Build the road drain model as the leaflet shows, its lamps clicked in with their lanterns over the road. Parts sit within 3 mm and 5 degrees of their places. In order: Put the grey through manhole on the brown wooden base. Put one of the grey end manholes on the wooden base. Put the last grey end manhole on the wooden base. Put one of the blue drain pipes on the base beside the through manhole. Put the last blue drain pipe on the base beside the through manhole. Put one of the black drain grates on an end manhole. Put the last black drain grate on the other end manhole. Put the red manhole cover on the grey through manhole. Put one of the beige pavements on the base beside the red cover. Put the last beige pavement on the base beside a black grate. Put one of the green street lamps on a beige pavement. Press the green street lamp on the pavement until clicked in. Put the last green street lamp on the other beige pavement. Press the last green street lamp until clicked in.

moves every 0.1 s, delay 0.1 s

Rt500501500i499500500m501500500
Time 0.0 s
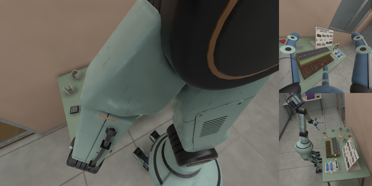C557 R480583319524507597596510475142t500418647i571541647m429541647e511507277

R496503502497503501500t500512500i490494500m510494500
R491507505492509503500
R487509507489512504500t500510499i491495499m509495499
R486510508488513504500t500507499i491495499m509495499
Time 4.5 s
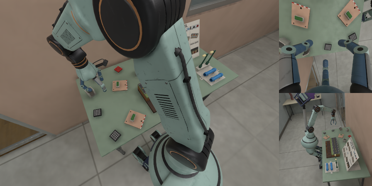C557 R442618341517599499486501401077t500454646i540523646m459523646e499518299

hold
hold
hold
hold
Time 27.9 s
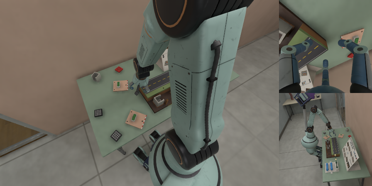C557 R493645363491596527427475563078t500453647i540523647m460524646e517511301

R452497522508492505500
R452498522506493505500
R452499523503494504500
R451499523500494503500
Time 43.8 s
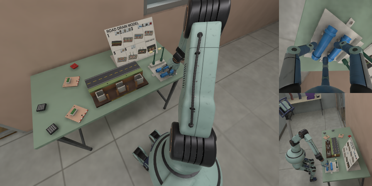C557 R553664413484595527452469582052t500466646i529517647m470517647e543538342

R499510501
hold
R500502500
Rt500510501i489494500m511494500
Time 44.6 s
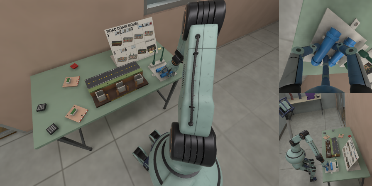C557 R552668413485595527452469582035t500474648i521514648m479514648e543541344

Rt500511495i488491493m512491493
Rt500513495i487490493m513490493
Rt500514495i488491494m512491494
hold
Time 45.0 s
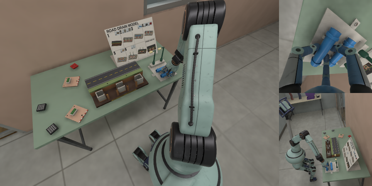C557 R552668413484595527452469582027t500474647i515512644m485512644e543541344

Rm507492496
hold
R500493500
R500482500
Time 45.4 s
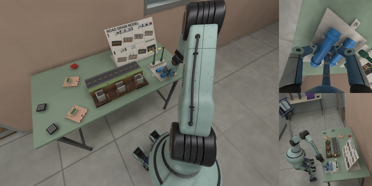C557 R552668413484595527452469582024t500474647i512512643m488512643e543541344

R494472498501501497500
R482467493502503492500
R470468488502503489500
R462473484503502490500
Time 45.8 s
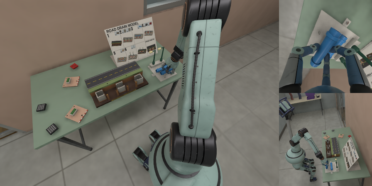C557 R547656411493595529452471583024t500474647i512512643m488512643e535530334

R458479483505501492500
R456482482506500494500
R455485481507499498500
R455487481508499501500
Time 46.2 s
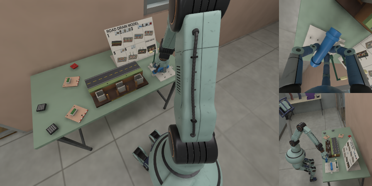C557 R529646404503593537450469581024t500474647i512512643m488512643e524521322

R456489481508499503500
R455491481507498506500
R453493480506497508500
R454495481506497509500
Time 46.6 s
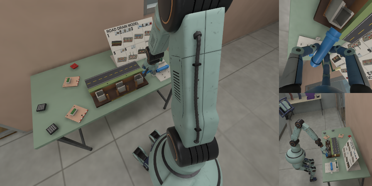C557 R512642397498588547450458576024t500474647i512512643m488512643e519517314

R453497480505497510500
R452500480503496511500
R455506482501496512500
R461513484499497512500
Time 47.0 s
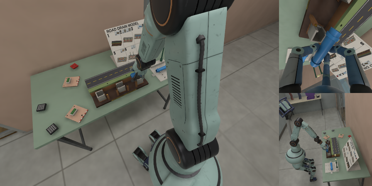C557 R489640388481583553454445569024t500474647i512512643m488512643e514515309

R472518488497498509500
R487521494497500506500
R496517499
R500509500
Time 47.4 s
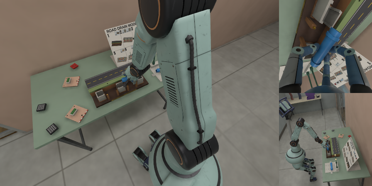C557 R479647383471581550459442570024t500474647i512512643m488512643e511519313

hold
hold
hold
R500501501
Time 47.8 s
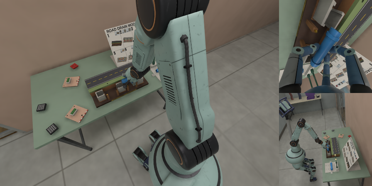C557 R478649383470581550460442571024t500474647i512512643m488512643e510520315

R499503502500499500500
R498504502501499501500
R499504502
R500505501
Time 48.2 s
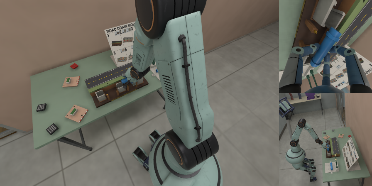C557 R478650384469581550459441570024t500474647i512512643m488512643e510521316

R500505500
R500505500
R500505500
R500505500
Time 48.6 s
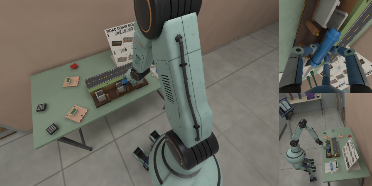C557 R478653384469581550459441570024t500474647i512512643m488512643e509523318

R500505500
R500505500
R500505500
R500505500
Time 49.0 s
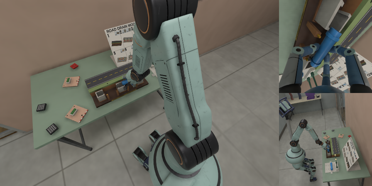C557 R478655384469581550459441570024t500474647i512512643m488512643e508524320

R500505500
R500505499
R500505499
R500505500
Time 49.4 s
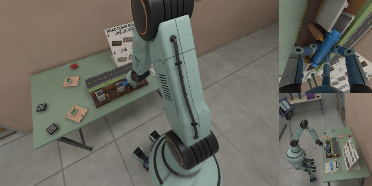C557 R478657384469581550459441570024t500474647i512512643m488512643e508525321

R500505500
R500505500
R500505500
R500505500
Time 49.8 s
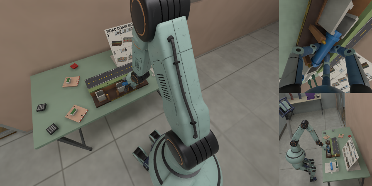C557 R478660384469581550459441570024t500474647i512512643m488512643e507527323

R500505500
R500505500
R500505500
R500505500
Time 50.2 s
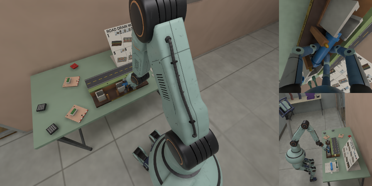C557 R478662384469581550459441570024t500474647i512512643m488512643e506529325

R500505500
R500504500
hold
hold
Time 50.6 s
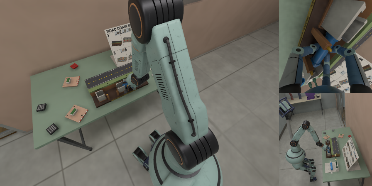C557 R478664384469581550459441570024t500474647i512512643m488512643e505530326

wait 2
Ri494493497m506493497
R500499499t500511496i497495498m503494498
R500498499t500503498i506500501m495499501
Rt500498500i512503503m489503503
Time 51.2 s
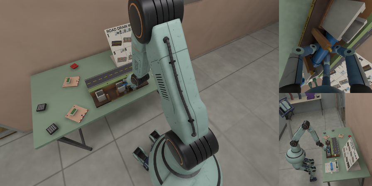C557 R478664384469581550459441570024t500474647i512512644m488512644e505530326

Rt500497500i512503503m488503503
R501500500i511502502m488502502
Rt500498500i505500501m494501501
Rt500499500i502500500m498500500
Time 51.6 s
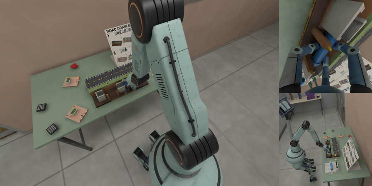C557 R478663384469581550459441570042t500471647i525515647m475515647e506530326

Rt500501500i499499500
Rt500501500m500499500
hold
Rm500499500
hold
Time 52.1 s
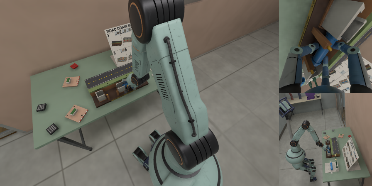C557 R478663384469581550459441570042t500471647i525514647m475515647e506530326

R500499499
R504490493
R508479486
R512469480500500499500
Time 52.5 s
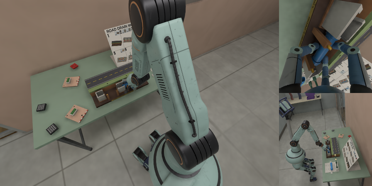C557 R479661382469581550459441570042t500471647i525514647m475514647e507528324

R516464480500500498500
R526472495500501493500
R536484516500503487500t500496500i504503500m497503500
R540492529498504486500t500495500i505503500m496503500
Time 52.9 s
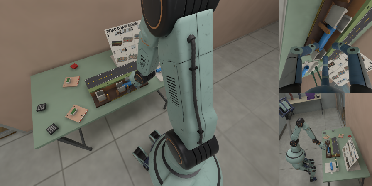C557 R487648377473582551457443570042t500471647i525514647m475514647e513517311

R541496533496505487500
R542499535495505489500
R542500536494504490500
R543500537493503492500
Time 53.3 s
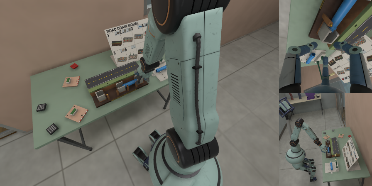C557 R506646391494588547451456576052t500466647i529517647m471517647e518518316

R544501537492503494500
R543503536492502498500
R542504536492501500500
R540505536493500503500
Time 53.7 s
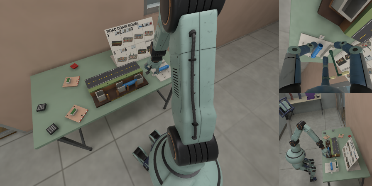C557 R525647407500593536452469582052t500466647i530517647m471517647e525525327

R540507536495499506500
R537510533496498508500
R532512529498497509500
R520516520499497507500
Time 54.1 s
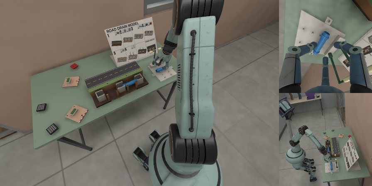C557 R541651421490596527452471583052t500466647i530517647m471517647e536536340

R508519511500498504500
R501513504
hold
hold
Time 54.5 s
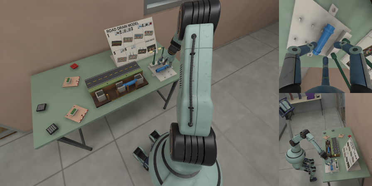C557 R545657426485595527452469582052t500466647i530517647m471517647e539541344

hold
R499505501
R499510502
R499513502
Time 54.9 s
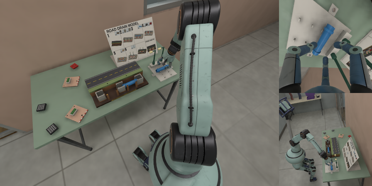C557 R545658426485595527452469582052t500466647i530517647m471517647e539542345

R499514502
R499515502
R499514502
R499512501
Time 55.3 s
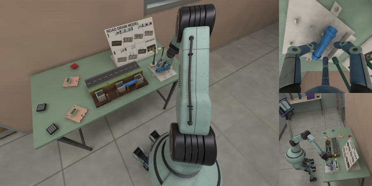C557 R544664427485595527452469582052t500466647i530517647m471517647e539546348

R500510501
R500506501
hold
Rt500499500
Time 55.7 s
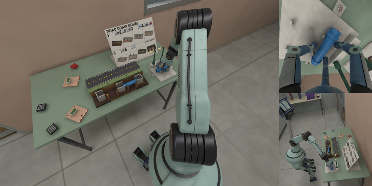C557 R544668427485595527452469582052t500467647i530517647m471517647e539548349

Rt500506500i495497500m505497500
Rt500512500i490494500m511494500
Rt500512500i490494500m511494500
Rt500509500i489494500m511494500
Rt500504498i497497498m503497498
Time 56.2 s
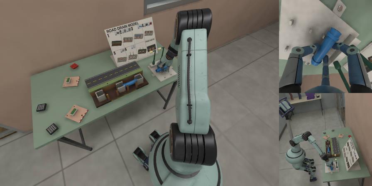C557 R544668427485595527452469582037t500474647i523514647m478514647e539548349

Rt500508496i493493495m507493495
Rt500513493i489490492m511490492
Rt500514494i487491493m513490493
Ri490492495m511491494
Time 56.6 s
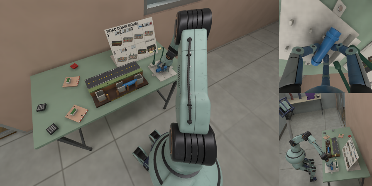C557 R544668427485595527452469582031t500474647i518513645m482513646e539548349

Ri492492496
hold
hold
R500488500
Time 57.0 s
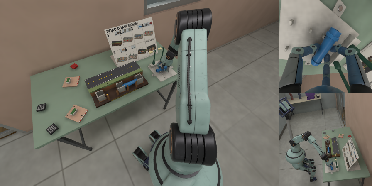C557 R544668427485595527452469582026t500474647i514513644m486513644e539548349

R498475498
R488470491502502501500
R476471484503505501500
R466475478503504500500
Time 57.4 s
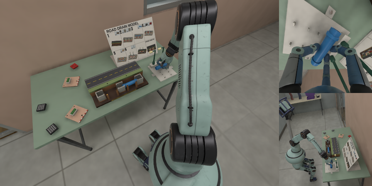C557 R539656424485594530455466583026t500474647i514513644m486513644e535538342

R461480475503503500500
R460484474503503500500
R459486473502502501500
R459488473502501501500
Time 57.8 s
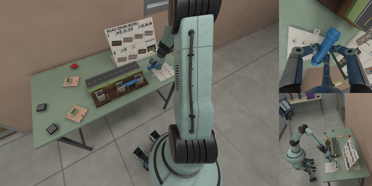C557 R521648412486593535459462583026t500474647i514513644m486513644e526527330

R459489473503501501500
R458490473503500501500
R458491473503499502500
R457492473503499502500
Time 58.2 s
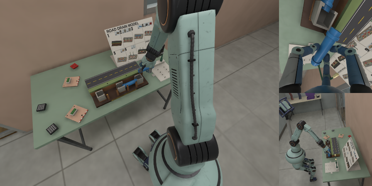C557 R505644402485591539460458581026t500474647i514513644m486513644e520522322

R458493473503499502500
R458494473503498502500
R458494473503498502500
R457495472503498503500
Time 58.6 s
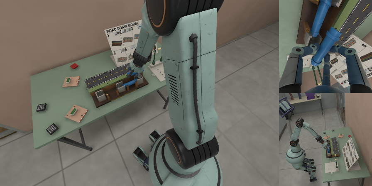C557 R486641390482588544460453578026t500474647i514513644m486513644e515517313

R457495473503497503500
R457497473503497503500
R457498473503497504500
R456499473503497504500
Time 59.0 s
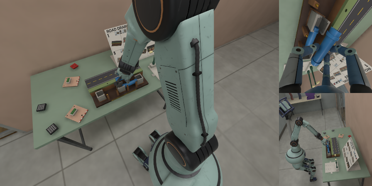C557 R465640376476584548459446574026t500474647i514512644m486513644e508515305

R458502474503497504500
R461508476502497503500
R466513479501497502500
R479517487
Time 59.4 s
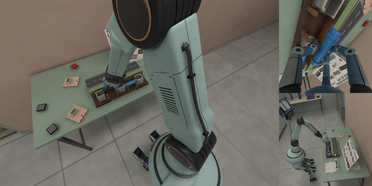C557 R450643367471582550459443571026t500474647i514512644m486513644e503517303

R491518494499500501500
R498511499
R500503500500500500500
R500500500
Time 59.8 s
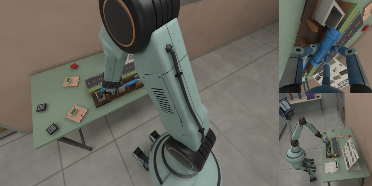C557 R446649364470582549459443571026t500474647i514512644m486513644e497521306

hold
hold
R499501501
R499503501501500501500
R499505501
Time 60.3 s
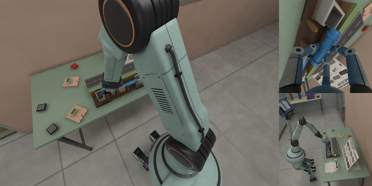C557 R446649364471582549459443571026t500474647i514512644m486513644e497521306

R499506500
R500505500
R500505500
R500505500
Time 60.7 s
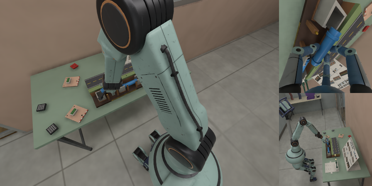C557 R445651364470581550460442570026t500474647i514512644m486513644e495523307

R500505500
R500506500
R500506500
R500505500
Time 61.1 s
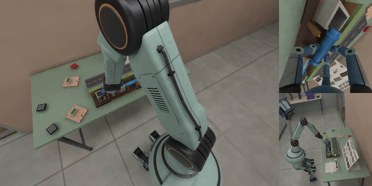C557 R445654364470581550460442570026t500474647i514512644m486513644e493525309

R500505500
R500505500
R500505500
R500505500
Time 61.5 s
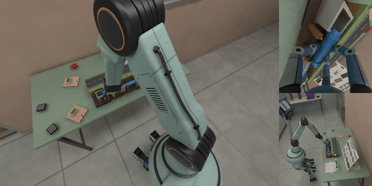C557 R445656364470581550460442570026t500474647i514512644m486513644e492526310

R500505500
R500505500
R500506500
R500506500
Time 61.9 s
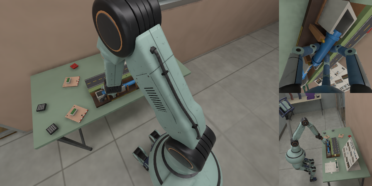C557 R445658364470581550460442570026t500474647i514512644m486513644e491527311

R500505500
R500505500
R500505500
R500506500
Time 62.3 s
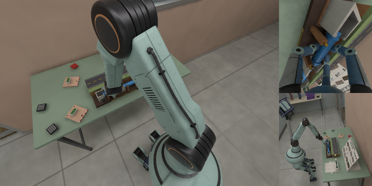C557 R445661364470581550460442570026t500474647i514512644m486513644e490529312

R500505500
R500503500
hold
hold
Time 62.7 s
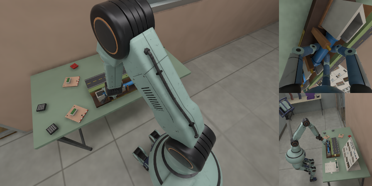C557 R445663364470581550460442570026t500474647i514512644m487513644e488530313

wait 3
R500499499t500512495i495493497m505493497
R500498499t500511496i497494498m503493498
Rt500510496i498495498m503495498
Rt500505498i503498500m497498500
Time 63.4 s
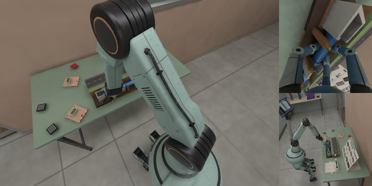C557 R445663364470581550460442570027t500474647i514513644m486513644e489530313

Rt500499499i508501502m492501502
Rt500497500i510502503m490502503
Ri510501502m490502502
Rm493501501
